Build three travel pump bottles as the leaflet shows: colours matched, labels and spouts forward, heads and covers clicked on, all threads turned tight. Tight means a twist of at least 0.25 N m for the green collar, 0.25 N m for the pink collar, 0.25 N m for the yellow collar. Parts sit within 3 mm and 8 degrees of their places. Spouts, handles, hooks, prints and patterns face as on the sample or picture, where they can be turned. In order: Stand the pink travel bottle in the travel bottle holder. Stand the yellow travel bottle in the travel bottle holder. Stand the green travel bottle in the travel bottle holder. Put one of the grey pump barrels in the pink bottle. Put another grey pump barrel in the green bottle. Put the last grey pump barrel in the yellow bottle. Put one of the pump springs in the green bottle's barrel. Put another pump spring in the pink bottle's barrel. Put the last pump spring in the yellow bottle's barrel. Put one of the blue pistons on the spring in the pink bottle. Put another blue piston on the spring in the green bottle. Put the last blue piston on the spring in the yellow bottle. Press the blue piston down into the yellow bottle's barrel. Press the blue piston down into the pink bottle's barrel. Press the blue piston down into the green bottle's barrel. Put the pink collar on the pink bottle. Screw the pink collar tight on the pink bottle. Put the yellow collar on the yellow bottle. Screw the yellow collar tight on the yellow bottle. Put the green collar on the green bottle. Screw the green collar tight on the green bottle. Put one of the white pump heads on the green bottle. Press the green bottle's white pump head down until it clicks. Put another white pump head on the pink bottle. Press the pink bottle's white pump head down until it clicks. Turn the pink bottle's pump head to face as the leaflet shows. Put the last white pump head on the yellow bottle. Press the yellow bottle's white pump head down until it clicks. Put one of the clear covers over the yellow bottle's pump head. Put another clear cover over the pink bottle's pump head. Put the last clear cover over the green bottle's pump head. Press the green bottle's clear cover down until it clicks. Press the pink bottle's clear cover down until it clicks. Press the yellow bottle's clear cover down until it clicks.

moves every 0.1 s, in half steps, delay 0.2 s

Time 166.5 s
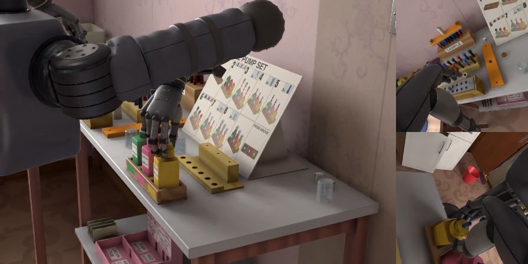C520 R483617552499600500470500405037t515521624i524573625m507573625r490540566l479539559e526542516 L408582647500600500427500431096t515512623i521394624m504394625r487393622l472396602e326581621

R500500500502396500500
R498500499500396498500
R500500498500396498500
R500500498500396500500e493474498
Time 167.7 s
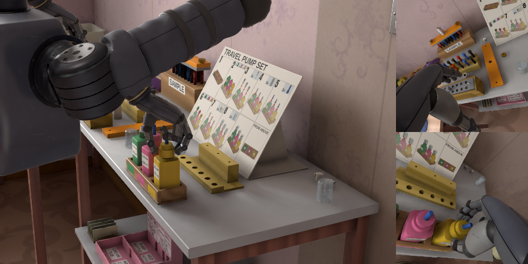C520 R482617552500600500599500517037t515521624i524573625m507573625r490540566l479539559e521532520 L408582647500600500427500431096t515512623i521394624m504394625r487393622l472396602e326581621

Rt500504500i500496500
Rt500504500i500496500m500494500
Rt500499500i500496500m500499499
Ri500496500m500500499
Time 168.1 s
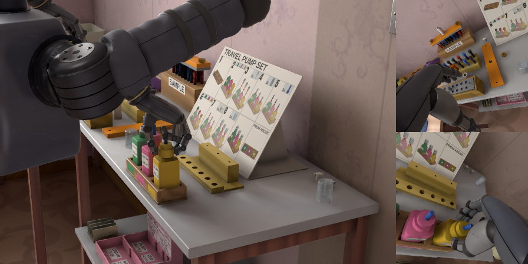C520 R482617552500600500599500517032t515523624i524570625m507570626r490540566l479539559e521532520 L408582647500600500427500431096t515512623i521394624m504394625r487393622l472396602e326581621

Ri500496500
Rt500504500i499499500m500498500
Rt501512498i499497499m499495499r500501498l500500498
R500500500502508501500t501511498r500500497l501500497
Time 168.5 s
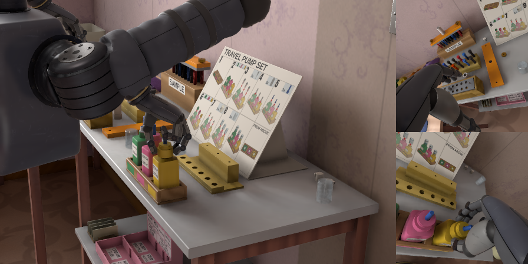C520 R482617552500600500599500516032t515521624i524567625m507569625r490540566l479539559e521532520 L408582647500600500427500431096t515512623i521394624m504394625r487393622l472396602e326581621

R500500500502542501500t501511497i499495498m500495498r500500497e488508519
R502500501500582500500t501512497i499494498m500493498r500500497l501501498
R500500502498600500500t501513497i499493498r500500497l501501498
R500500502500602500500t501515497m500492498r500500497l500500498
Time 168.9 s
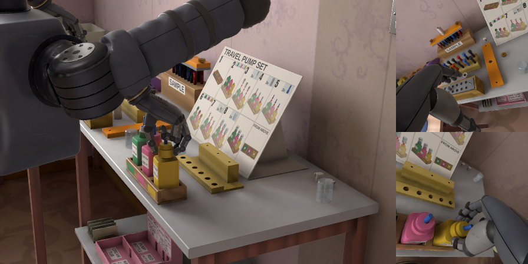C520 R482617552500600501600500503029t515524624i524567625m506569625r490540563l479539557e520533521 L408582647500600500427500431096t515512623i521394624m504394625r487393622l472396602e326581621

R502500500500602500500t502517496i499492498m500491497r500500497l500500498e500518508
R502500500500604500500t502519495i499491498m499490496l500500498
R502500500500604500500r500501497l500501498
R502500500500602500500l500501498
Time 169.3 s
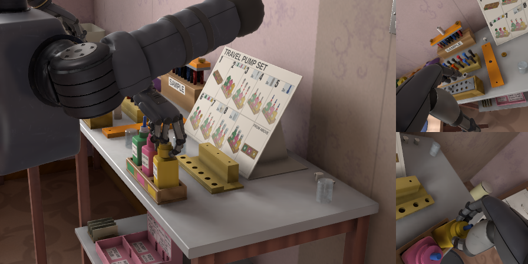C520 R483617552500600500575500434028t514525624i524567625m507569625r491540559l479540554e519538526 L408582647500600500427500431096t515512623i521394624m504394625r487393622l472396602e326581621

R502500500500602500500
R502500500502602501500r499501499l500501499e529508458
R502500500502602501500
R502500500500604500500
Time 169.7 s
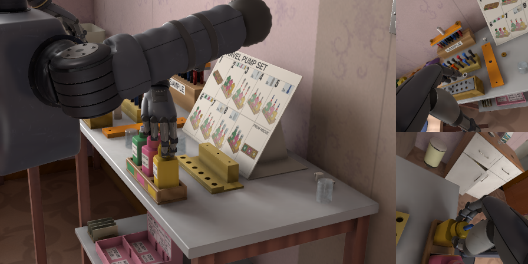C520 R483618552501600500507500400027t514525624i524566625m506568625r491541557l479541551e523542522 L408582647500600500427500431096t515512623i521394624m504394625r487393622l472396602e326581621

R501500498500604500500r500502499
R501500498502602500500
R501500498502602501500e528496413
R501500498502602501500
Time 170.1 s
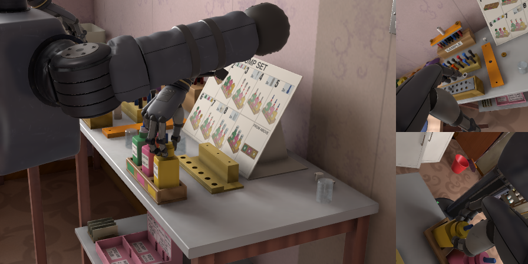C520 R483618552501600500435500424027t514525624i524566625m506568625r490542556l478542551e530543509 L408582647500600500427500431096t515512623i521394624m504394625r487393622l472396602e326581621

R501500498500602500500
R500502498500602500500
R500502498502602500500
R500500498502596501500
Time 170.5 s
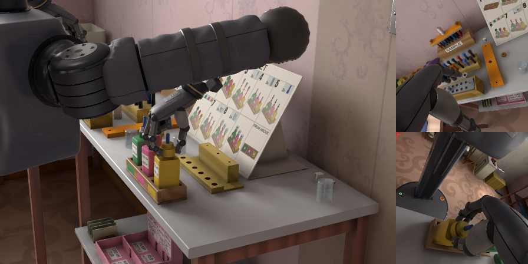C520 R483618552500600499400500491027t514525624i524566625m506568625r490543556l478542551e535542490 L408582647500600500427500431096t515512623i521394624m504394625r487393622l472396602e326581621

R500500498502560501500
hold
hold
R500498502500500500500
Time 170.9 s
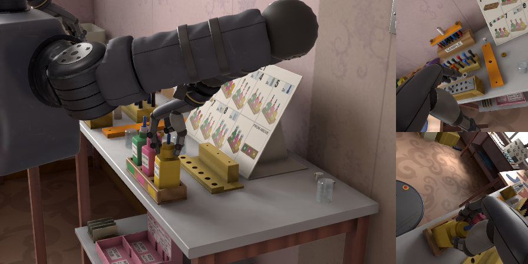C520 R483618551499600500415499552027t514525624i524566625m506568625r490543556l478542551e535537476 L408582647500600500427500431096t515512623i521394624m504394625r487393622l472396602e326581621

hold
R500500500
Rt501514496i499493498m500493497
Rt500505499i500498499m500497499
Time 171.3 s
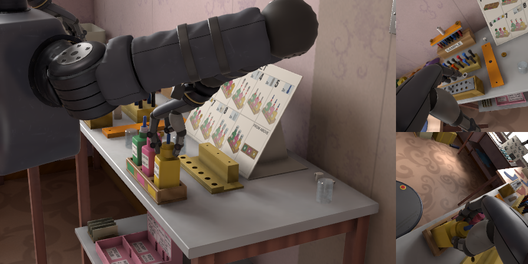C520 R483618552499600500415499553027t515525624i524566625m506568625r490543556l478542551e535536476 L408582647500600500427500431096t515512623i521394624m504394625r487393622l472396602e326581621

Rt500499500i500501500m500501500
Rt500498500i500502500m500502500
Rt500497500i500503500m500503500
Ri500503500
Rt500499500
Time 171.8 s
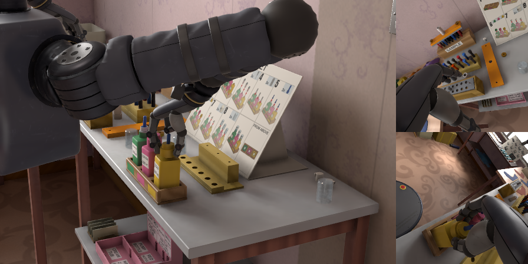C520 R483618552499600501415499553032t514522624i524568625m506570625r490543556l478542551e535536476 L408582647500600500427500431096t515512623i521394624m504394625r487393622l472396602e326581621

hold
R500500500500494500500
R500500500500456498500e505518528
R500500500500414498500
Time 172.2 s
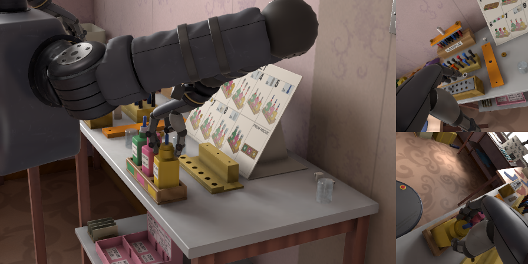C520 R483618552499600501415499553035t514521624i524571625m506572625r490543556l478542551e535536476 L408582647500600500427500431096t515512623i521394624m504394625r487393622l472396602e326581621

R500500502500392500500
R500500502500388502500
R499500502500390502500e486512598
R498500500500390500500
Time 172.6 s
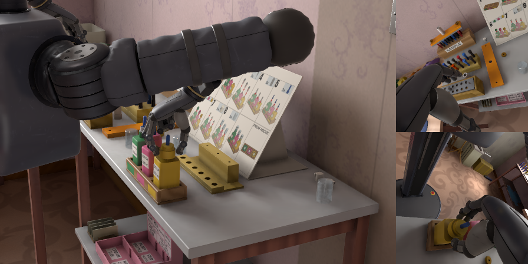C520 R483618552500600501400500492036t514521624i524571625m506572625r490543556l478542551e536542486 L408582647500600500427500431096t515512623i521394624m504394625r487393622l472396602e326581621

R498500500501390498500
R500500500501390498500
R500500500500390498500e465492575
R500502498500390498500
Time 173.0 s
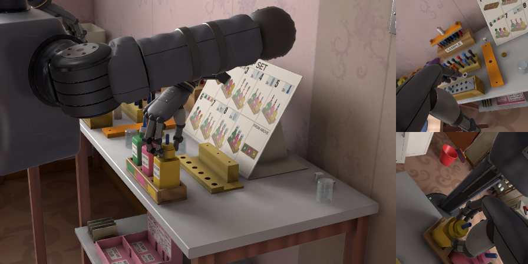C520 R483618552499600501438500422036t514521624i524571625m506572625r490543556l478542551e531544507 L408582647500600500427500431096t515512623i521394624m504394625r487393622l472396602e326581621

R498500499501390498500
R498500500501398498500e470482543
R500500500500436498500i500501500r500499501l500499501
hold
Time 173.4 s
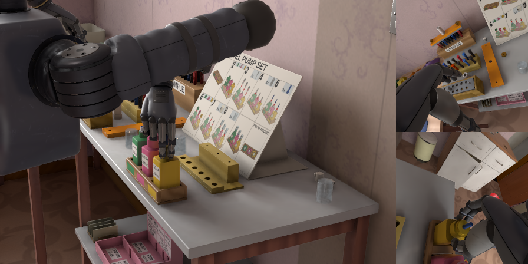C520 R483618552499600501515501401036t514521624i524571625m506572625r490543556l478542551e524543521 L408582647500600500427500431096t515512623i521394624m504394625r487393622l472396602e326581621

R502500500500498500500
Ri500501500m500501500r500499502l500500502
Rt501504500i500497500m501497500r500498510l501498508
Ri500496500m501496500r500498509
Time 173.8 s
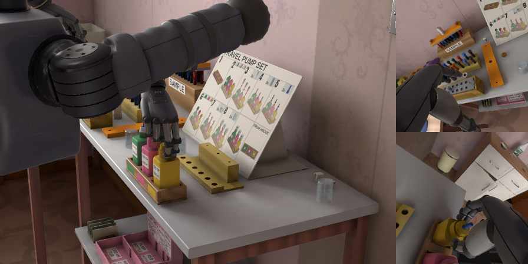C520 R483618552500600500533500406036t514521624i524572625m506572625r490542557l478541552e522541524 L408582647500600500427500431096t515512623i521394624m504394625r487393622l472396602e326581621

Rt501504500m500496500
Rt500499500i500496500m500501500
Rt501507499i499497500m500497499
Rt502525493i498490497m500488496r500501498l500501498
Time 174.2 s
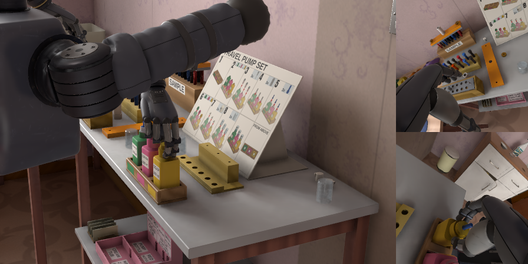C520 R483618552500600500533500406031t515523624i524569625m506569625r490540566l479539559e522541524 L408582647500600500427500431096t515512623i521394624m504394625r487393622l472396602e326581621

Rt503532489i498486496m499485495r500500497l501500497
Ri498485495r500500497l501500497
R500500498500508500500t503530489i498484495m499484494r500500497l501500497
R500500498500544500500r500500497
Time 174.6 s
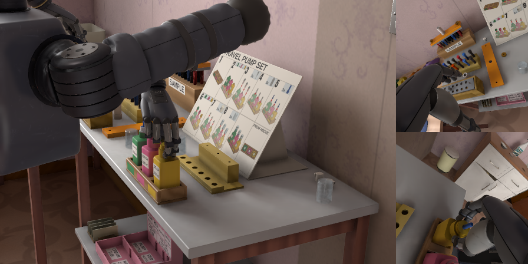C520 R483618552500600500533501406027t515526624i524568625m506568625r490540564l479539557e522541524 L408582647500600500427500431096t515512623i521394624m504394625r487393622l472396602e326581621

R500500500500578500500r500500497l500500498
R502500501498560500500t503530489r500500497l500500498
Rt503531488i498483495m500484494l500501498
Rt503534486i497482494m500483493r500501497l500501498
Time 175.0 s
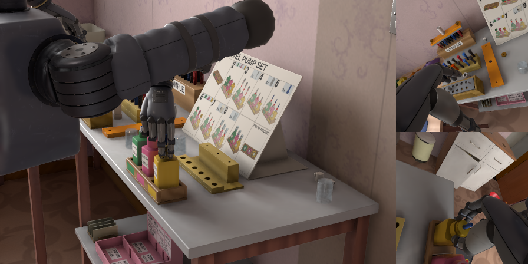C520 R483618552500600500497500400026t515526624i524568625m505568625r490540560l479539554e524542521 L408582647500600500427500431096t515512623i521394624m504394625r487393622l472396602e326581621

R498500500502500500500t504536485i497481494m500481493
Rt504537484m500481492l500501499
Ri497480493m500480492r499501499l500501499
R502500500500506500500t504538483i497479493m499480491
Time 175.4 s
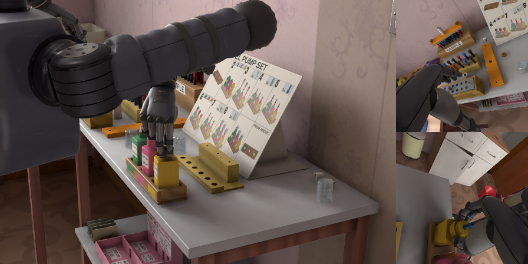C520 R483618552500600500493500400026t515526624i524568625m506568625r491541557l479540552e525543520 L408582647500600500427500431096t515512623i521394624m504394625r487393622l472396602e326581621

R500500500500544500500t505539482m499479491r499501499l500501499
R500500500500578500500t505540482r500502499
R502500500500560502500t505540481i496478492m500478490
Rt505541480
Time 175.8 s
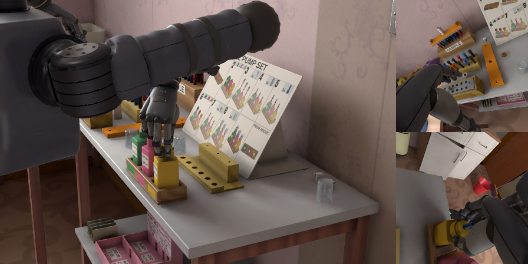C520 R483618552500600500472500404026t514527624i525567625m506568625r490542556l478542551e526543518 L408582647500600500427500431096t515512623i521394624m504394625r487393622l472396602e326581621

R500500500500504500500t506541480
hold
hold
hold
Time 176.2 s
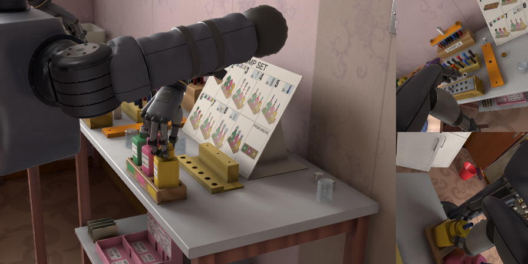C520 R483618552500600500454500411026t514527624i524567625m506568625r490543556l478542551e529544513 L408582647500600500427500431096t515512623i521394624m504394625r487393622l472396602e326581621

R500500500502544500500e511492470
R500500500500582500500
R502500500500562500500
hold
